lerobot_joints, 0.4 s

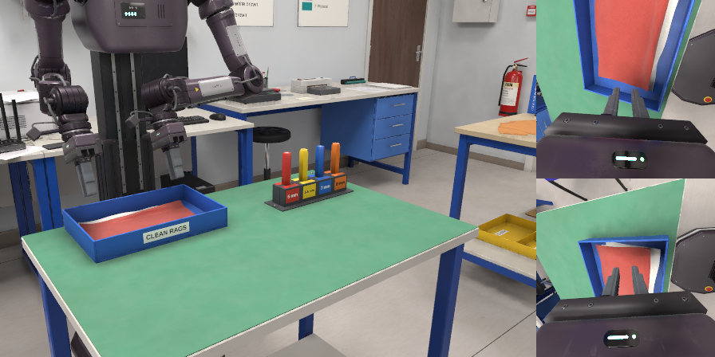R joints -35 -6 12 126 -20 -68 -83, 346 -256 904, 37 0 -93, -93 -1 -37, 21. L joints 17 19 -77 107 20 -87 -32, 346 -38 904, 38 0 -92, -92 -1 -38, 21. Torso joints 870. Base. Camera 1405 -557 1264, -76 58 -31, 61 80 1
{"right_j1.pos": -34.8, "right_j2.pos": -5.5, "right_j3.pos": 12.2, "right_j4.pos": 126.0, "right_j5.pos": -20.3, "right_j6.pos": -68.1, "right_j7.pos": -82.7, "right_grip.pos": 19, "left_j1.pos": 17.3, "left_j2.pos": 18.7, "left_j3.pos": -77.4, "left_j4.pos": 106.6, "left_j5.pos": 20.2, "left_j6.pos": -87.2, "left_j7.pos": -31.8, "left_grip.pos": 19, "t1.pos": 869.8, "forward.pos": 0.0, "left.pos": 0.0, "turn_left.pos": 0.0}

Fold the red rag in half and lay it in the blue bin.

{"right_j1.pos": -24.3, "right_j2.pos": -9.9, "right_j3.pos": 14.8, "right_j4.pos": 128.3, "right_j5.pos": -24.8, "right_j6.pos": -77.4, "right_j7.pos": -83.1, "right_grip.pos": 55, "left_j1.pos": 20.2, "left_j2.pos": 16.4, "left_j3.pos": -70.2, "left_j4.pos": 109.1, "left_j5.pos": 17.5, "left_j6.pos": -92.2, "left_j7.pos": -36.1, "left_grip.pos": 54, "t1.pos": 869.7, "forward.pos": 0.0, "left.pos": 0.0, "turn_left.pos": 0.0}
